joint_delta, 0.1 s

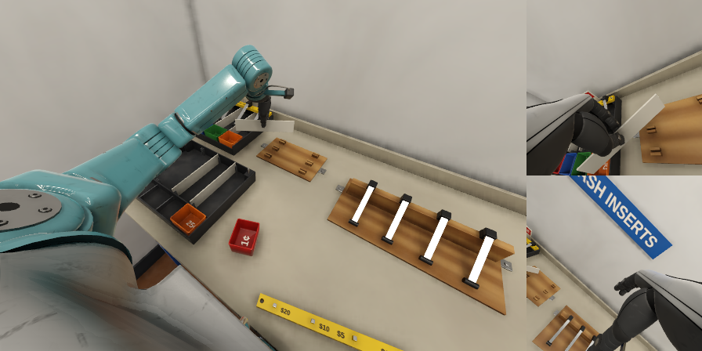R joints 128 -5 -54 54 61 -114 51, 512 12 486, 0 0 -100, 100 0 0, 96, tips 15 -12 123, 21 106 124, 4 106 125. L joints 62 43 -33 92 31 -96 50, 601 377 139, 1 -1 -100, -86 -51 0, 0, tips 15 -40 123, 21 -51 124, 4 -52 125. Torso joints 291. Base. Camera 139 47 487, 56 40 -72, 58 -81 0

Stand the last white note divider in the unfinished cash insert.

L485522514515474456561500t507460474i498526484m502516490
